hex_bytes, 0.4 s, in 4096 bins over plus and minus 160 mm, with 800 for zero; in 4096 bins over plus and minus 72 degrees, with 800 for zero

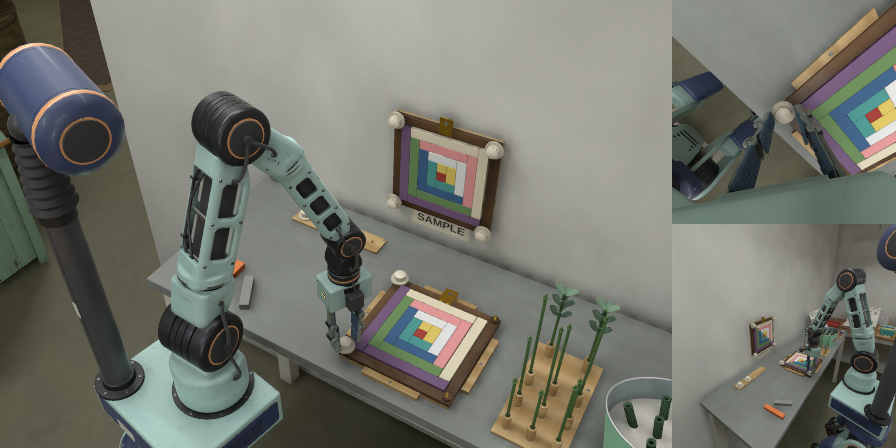R -14 1142 971, 0 100 0, 87 0 50, 37. Base. Camera 1205, -2 65 76, 100 3 0

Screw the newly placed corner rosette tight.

8038038207F880227EBA7800800800
